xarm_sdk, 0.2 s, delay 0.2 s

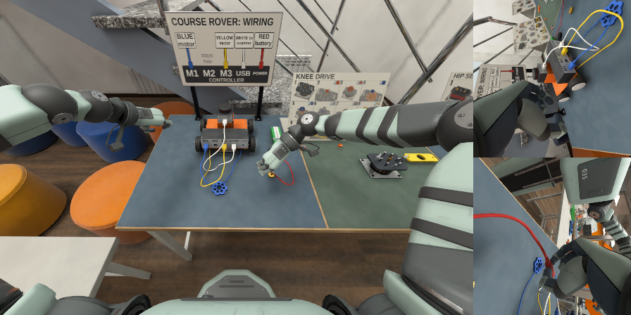R 461 -85 112, 25 43 -87, -82 57 5, 2, tips 15 27 90, 16 48 91, 6 36 56, -8 34 50. L 564 264 198, 48 23 -85, -43 90 0, 11, tips 14 -23 91, 14 -56 91, 6 -37 63, -8 -34 55. Base. Head 0 49. Camera 133 0 545, 66 0 -75, 0 -100 0
right.set_servo_cartesian([460.5, -85.2, 112.0, 176.6, 29.6, -126.6])
right.set_gripper_position(22)
right.move_thumb(14.8, 27.4, 89.9)
right.move_index(15.6, 47.8, 91.4)
right.move_middle(5.8, 36.4, 55.7)
right.move_ring(-8.5, 34.2, 50.0)
left.set_servo_cartesian([564.2, 264.2, 197.5, 179.9, 31.9, -154.9])
left.set_gripper_position(118)
left.move_thumb(13.9, -22.6, 90.6)
left.move_index(14.4, -56.0, 91.4)
left.move_middle(5.5, -36.8, 62.7)
left.move_ring(-8.3, -33.9, 55.5)
base.move(0.0, 0.0, 0.0)
head.move(0.0, 48.7)

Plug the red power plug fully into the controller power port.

right.set_servo_cartesian([509.2, -45.2, 119.5, 173.6, 29.2, -161.4])
right.set_gripper_position(0)
right.move_thumb(14.8, 35.4, 87.0)
right.move_index(16.6, 39.7, 87.4)
right.move_middle(5.8, 37.5, 53.3)
right.move_ring(-8.5, 35.2, 48.0)
left.set_servo_cartesian([564.0, 264.6, 197.5, 179.9, 31.9, -154.8])
left.set_gripper_position(121)
left.move_thumb(14.0, -21.8, 90.9)
left.move_index(14.5, -56.4, 91.5)
left.move_middle(5.5, -36.8, 62.8)
left.move_ring(-8.3, -34.0, 55.5)
base.move(0.1, 0.0, 0.0)
